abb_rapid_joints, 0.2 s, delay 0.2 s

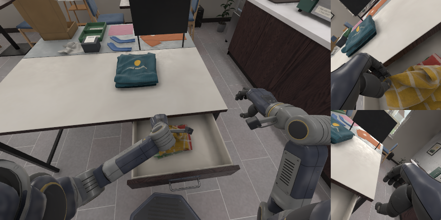R joints 63 24 -45 128 35 -82 -5, 469 -254 1021, 40 7 -91, 90 15 40, 52, tips 15 13 124, 21 80 126, 4 80 125, -13 81 122, -27 83 109. L joints 27 21 -78 103 -21 -87 64, 458 50 829, 15 4 -99, -96 -21 -16, 0, tips 16 -44 122, 21 -57 126, 5 -55 125, -12 -51 122, -28 -53 109. Torso joints 575. Base. Head 5 52. Camera 108 6 1430, 61 5 -79, 9 -100 0
T_ROB_R: MoveAbsJ [63.4,24.1,-44.7,128.3,35.1,-81.9,-4.8], vmax, fine, tool0;
T_ROB_R: g_MoveTo 51.7;
T_ROB_R: Set_thumb [14.9,13.5,124.4];
T_ROB_R: Set_index [20.8,80.0,125.8];
T_ROB_R: Set_middle [3.9,80.3,125.3];
T_ROB_R: Set_ring [-12.7,80.8,121.5];
T_ROB_R: Set_little [-27.5,83.1,109.4];
T_ROB_L: MoveAbsJ [26.9,20.9,-78.3,103.0,-21.2,-87.1,63.9], vmax, fine, tool0;
T_ROB_L: g_MoveTo 0.0;
T_ROB_L: Set_thumb [15.9,-44.4,121.6];
T_ROB_L: Set_index [21.2,-57.3,125.6];
T_ROB_L: Set_middle [4.7,-55.3,124.5];
T_ROB_L: Set_ring [-12.3,-50.8,121.7];
T_ROB_L: Set_little [-27.7,-53.1,109.4];
Set_torso [575.4];
Set_base [0.0,0.0,0.0];
Set_head [5.0,51.9];

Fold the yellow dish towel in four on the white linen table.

T_ROB_R: g_MoveTo 51.8;
T_ROB_R: Set_thumb [15.0,13.2,124.4];
T_ROB_R: Set_index [20.9,80.5,126.0];
T_ROB_R: Set_middle [3.8,80.7,125.2];
T_ROB_R: Set_ring [-12.8,80.6,121.5];
T_ROB_R: Set_little [-27.5,83.8,109.4];
T_ROB_L: MoveAbsJ [17.9,25.9,-73.7,104.0,-18.5,-93.7,66.1], vmax, fine, tool0;
T_ROB_L: g_MoveTo 0.2;
T_ROB_L: Set_thumb [17.2,-56.2,116.1];
T_ROB_L: Set_index [20.2,-44.6,120.6];
T_ROB_L: Set_middle [4.1,-51.9,123.0];
T_ROB_L: Set_ring [-12.3,-51.5,121.7];
T_ROB_L: Set_little [-27.6,-53.1,109.4];
Set_base [0.0,0.2,0.0];
